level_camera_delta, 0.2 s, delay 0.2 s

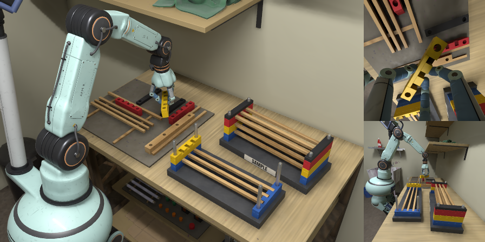R -98 885 1275, 5 100 4, 100 -5 2, 23, tips 0 -25 147, 12 10 145, -14 10 144. Base. Camera 1033, -2 61 79, 100 4 0

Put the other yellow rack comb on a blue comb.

R520467410494446501485t500511497i495494497m503496498 B500500500
